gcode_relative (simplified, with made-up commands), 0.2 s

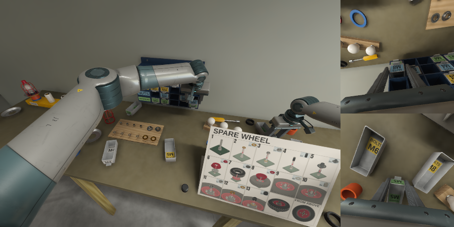R 585 -610 18, 14 0 -99, 5 100 1, 51. L 757 -191 179, 48 -15 -86, 28 96 -1, 60. Base. Head -5 40. Camera 141 -11 618, 76 -6 -65, -8 -100 0

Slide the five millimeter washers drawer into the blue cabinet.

T1 G91 G1 X0.0 Y0.0 Z0.0 A0.0 B0.0 C0.0 S39.9
T2 G91 G1 X-9.8 Y2.6 Z0.3 A0.3 B0.1 C-0.1 S59.4
